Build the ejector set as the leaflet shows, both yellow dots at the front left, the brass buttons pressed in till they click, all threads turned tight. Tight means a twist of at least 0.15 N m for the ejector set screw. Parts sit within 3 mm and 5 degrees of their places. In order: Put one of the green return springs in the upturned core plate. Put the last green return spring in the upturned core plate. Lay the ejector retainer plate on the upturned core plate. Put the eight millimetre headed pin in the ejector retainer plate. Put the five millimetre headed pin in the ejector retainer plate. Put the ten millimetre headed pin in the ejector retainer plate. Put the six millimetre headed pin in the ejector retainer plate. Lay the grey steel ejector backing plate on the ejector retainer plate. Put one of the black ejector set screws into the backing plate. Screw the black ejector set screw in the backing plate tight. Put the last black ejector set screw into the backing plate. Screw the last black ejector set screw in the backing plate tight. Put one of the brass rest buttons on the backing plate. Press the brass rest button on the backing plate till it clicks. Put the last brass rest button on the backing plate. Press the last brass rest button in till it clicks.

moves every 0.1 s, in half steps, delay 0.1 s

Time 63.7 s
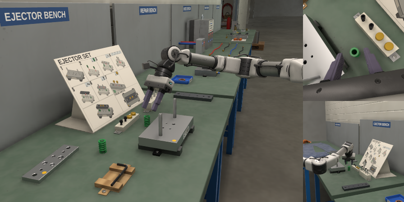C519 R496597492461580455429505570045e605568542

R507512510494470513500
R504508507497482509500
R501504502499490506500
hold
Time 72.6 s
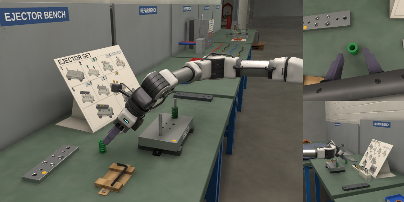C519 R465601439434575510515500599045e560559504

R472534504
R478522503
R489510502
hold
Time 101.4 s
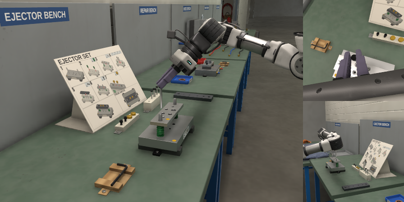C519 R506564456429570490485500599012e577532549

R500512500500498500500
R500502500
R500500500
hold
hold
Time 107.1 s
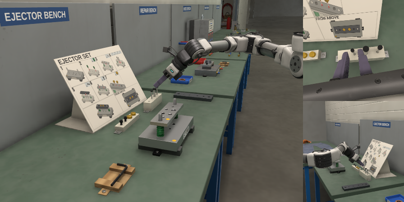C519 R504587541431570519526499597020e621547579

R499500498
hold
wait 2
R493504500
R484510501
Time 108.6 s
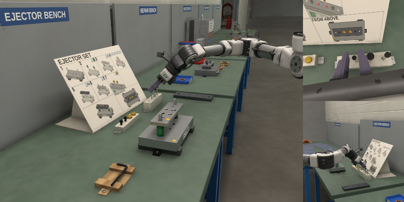C519 R497592542431570519525499597020e616551578

R500498500498500501480
hold
R500500500
hold
hold
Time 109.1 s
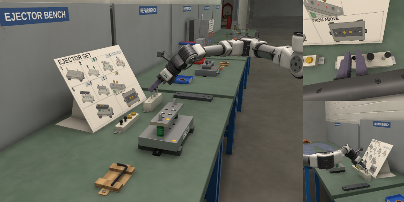C519 R497592542431570518526500597011e616551578

hold
R500492500
R500476500
R500456500
R502440499
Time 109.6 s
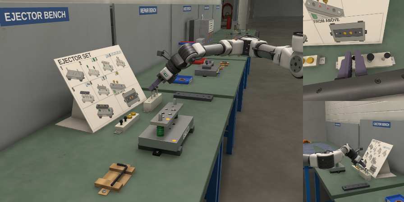C519 R497591542431570518525500597008e616550578

R503436483500498500500
R507440460502496499500
R512452430502492499500
R515466406499488498500e473466484
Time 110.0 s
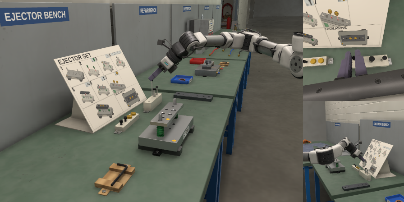C519 R498577538431570518524500597008e615543577

R518476393499486498500
R517480388499486498500
R517480388500486500500
R517480388500486500500
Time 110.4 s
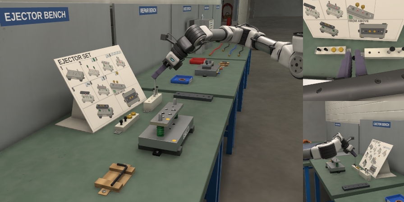C519 R502571517430570511515500599008e608537573

R519480387500486500500
R519478387500484500500
R519478390500484500500
R519478390500486500500
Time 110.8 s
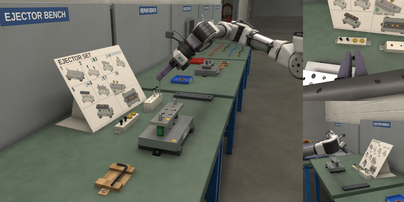C519 R505567496429570505506500600008e597532566

R518484393500488500500
R516490404498488501500
R512504430498490501500
R506518465
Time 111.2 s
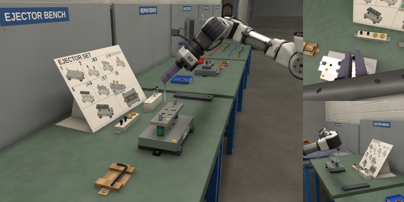C519 R509563473429570498496500600008e586527556

R501522490
R500514500
R500504500
hold
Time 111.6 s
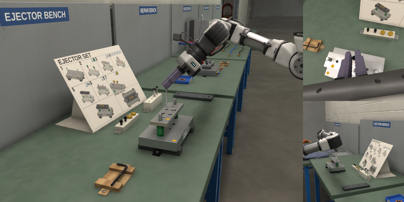C519 R511567466429570495493500600008e583529554

hold
hold
R498502501501500502500
R498504501503500501500
R500508500503500501500
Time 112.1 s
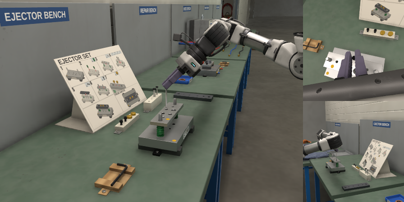C519 R510567466428570495493500600008e583529554

R500510500
R500512500
R500512500
R500512500
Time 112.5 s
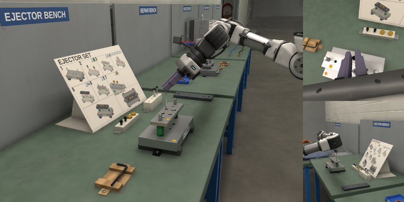C519 R510569466428570496493499600008e583529554

R500510500
hold
hold
hold
R500514500
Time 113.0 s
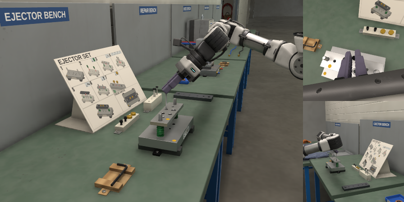C519 R510571466428570496493499600008e582530554

R500530500
R500542500
R500544500
R500538500
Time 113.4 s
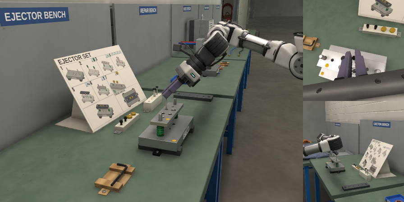C519 R510576466428570496493499600008e582532554

R500530500
R500528500
R500524500
R500516500
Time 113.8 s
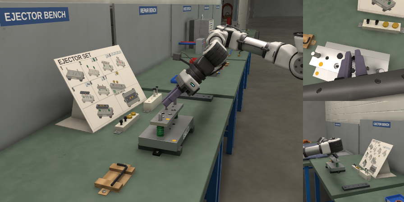C519 R510582466428570496493499600008e581536554

hold
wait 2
R500498500500500500517
hold
hold
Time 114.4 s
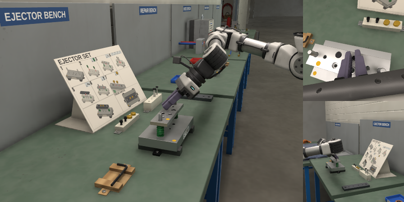C519 R510585466428570496493499600008e580537554

hold
hold
hold
R501494502
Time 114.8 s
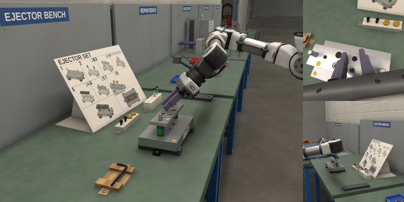C519 R510585466428570496493499600025e580537554

R501480504
R500474522500502500500
R498482552500506500500
R497492583499510498500e554494546
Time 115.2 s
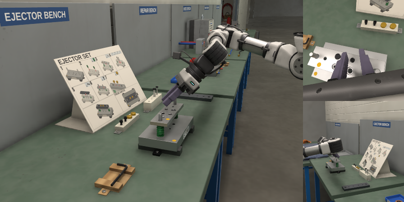C519 R510582468428570496493499600025e582536556

R498502606499512498500e570502555
R497506616500514500500e578506557
R496508622500514500500
R496508622499514498500
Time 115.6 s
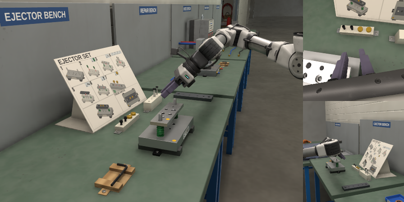C519 R510581491429570503503499600025e596536567

R498508621499514498500
R498508621500514500500
R496506622501514502500e570506526
R496506622500516500500
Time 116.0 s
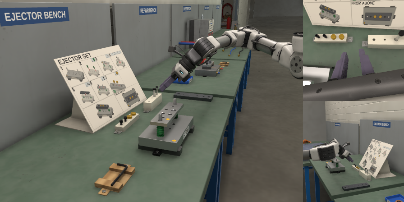C519 R509583514430570508512500599025e612539576

R497506619500514500500
R498508606500512500500
R497508590501512502500
R492508565501508502500
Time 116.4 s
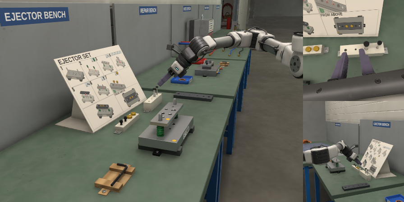C519 R508584539431570516522500598025e625541580

R488512539
R488512518500502500500
hold
hold
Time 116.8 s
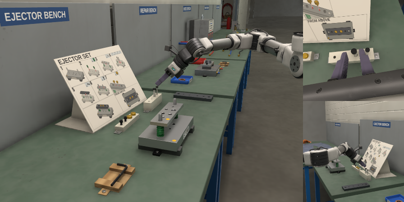C519 R506587549431570518525500597025e627544580

R500500500
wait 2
R489512502
R477522505
R473528506
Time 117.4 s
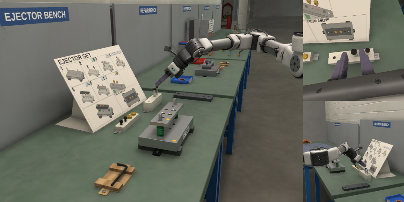C519 R505587549431570519526499597025e626544580

R477524505
R488512503
R497504502
hold
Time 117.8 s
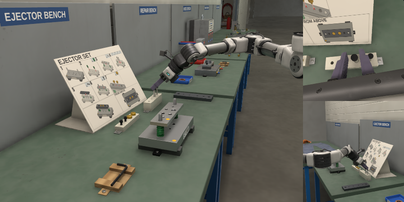C519 R501592550431570519526499597025e622547580

hold
hold
R500500500500500500474
hold
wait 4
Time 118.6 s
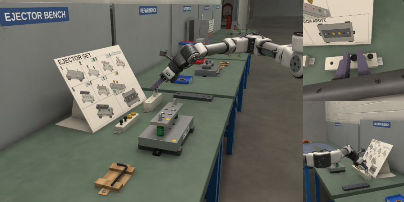C519 R501592550431570519526499597015e623548580

hold
hold
R500490500e499488498
R500474500e504478499
R500454500e503470498
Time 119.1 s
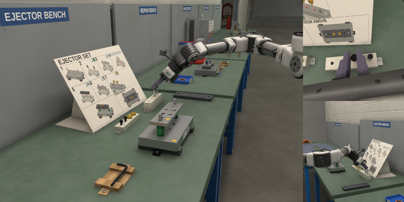C519 R501591550431570519526499597014e623547580

R500440500
R501434483500498500500
R502440456500494500500
R504452426500492500500
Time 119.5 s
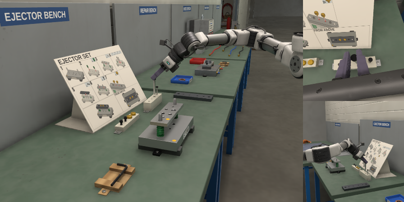C519 R501579548431570518525500597014e623540579

R505466401499490498500
R505474387499488498500
R505478387500486500500
R506478386500486500500
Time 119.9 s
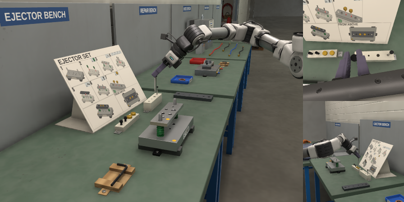C519 R502572530430570513518500598014e616534576

R506480386500486500500
R505478384500486500500e445470467
R506478386500486500500
R508478385500486500500
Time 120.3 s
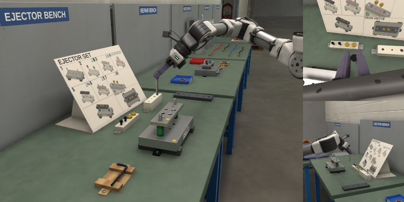C519 R503567502429570505507500600014e605529570

R509480386500486500500
R517480388498488501500
R531482391498488501500e445496457
R543492402500490500500e447514463
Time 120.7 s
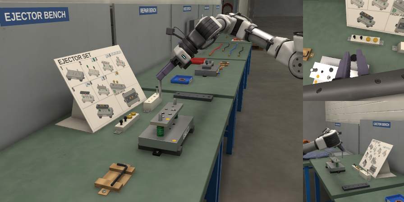C519 R507563478429570498498500600014e593524561

R551504421500492500500e459514470
R543516445
R526526474
R509524492
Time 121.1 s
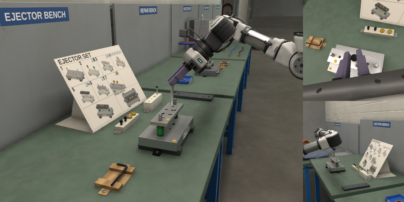C519 R516564463429570495493500600014e584526554

R500514500
hold
hold
hold
hold
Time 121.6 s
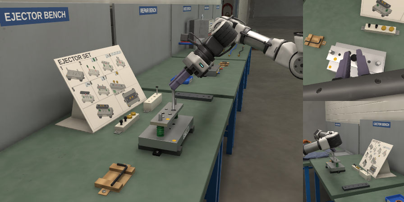C519 R516567463429570495493500600014e583527553

R501500502501500502500
R501504502
R501508502
R501510502
R503512501
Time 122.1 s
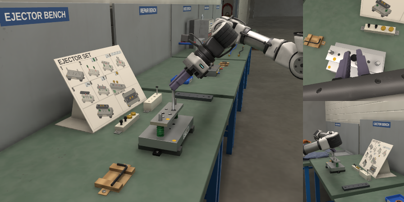C519 R516567463428569495493500600014e583527554

R502512499
R500512500
R500510500
hold
